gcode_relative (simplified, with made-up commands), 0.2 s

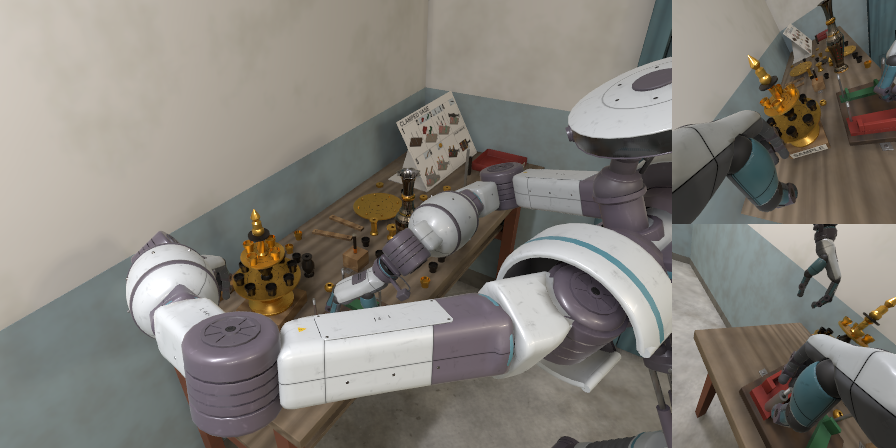R 537 250 114, 6 3 -100, 73 69 6, 35, tips 21 31 153, 30 86 154, 6 86 154. L 745 499 203, 0 0 -100, -64 76 0, 43, tips 21 -26 153, 30 -89 155, 5 -90 155. Base. Camera -140 765 983, 67 -49 -56, -62 -78 -7

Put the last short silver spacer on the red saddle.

T1 G91 G1 X1.5 Y-6.9 Z39.0 A-0.1 B-0.2 C-0.5 S36.0
T2 G91 G1 X0.0 Y0.0 Z0.0 A0.0 B0.0 C0.0 S43.4
